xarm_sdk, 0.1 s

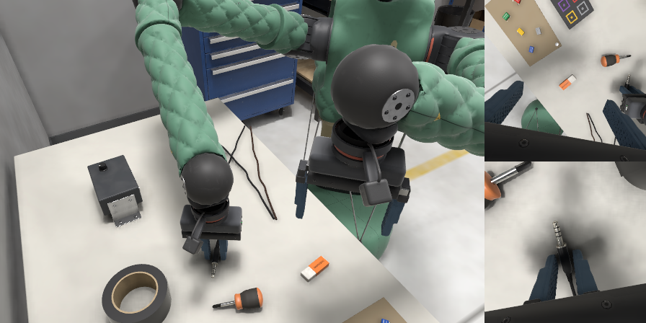R 876 -277 15, 0 0 -100, 22 -98 0, 22. L 916 -52 241, 0 0 -100, 0 -100 0, 110. Camera 1286 -86 640, -73 -23 -65, -28 96 -2
right.set_servo_cartesian([875.7, -276.8, 14.9, 180.0, -0.1, 12.5])
right.set_gripper_position(170)
left.set_servo_cartesian([916.3, -52.0, 241.1, -179.8, 0.1, 0.0])
left.set_gripper_position(850)

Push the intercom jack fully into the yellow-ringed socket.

right.set_servo_cartesian([875.8, -277.4, 15.0, 179.6, 0.1, 12.5])
right.set_gripper_position(0)
left.set_servo_cartesian([916.4, -52.0, 241.0, -179.9, 0.0, 0.0])
